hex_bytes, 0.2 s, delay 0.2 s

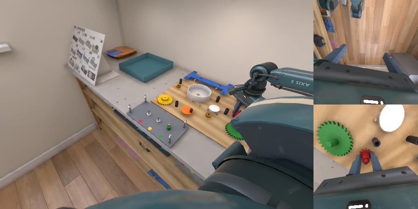R 372 428 414, 0 100 0, -27 0 96, 28. L -370 308 -31, 0 100 0, -81 0 -59, 110. Base. Head -36 42. Camera 458, 0 67 75, 100 0 0

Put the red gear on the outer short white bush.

800800800800800800FF1800800800800800800000800800800800800
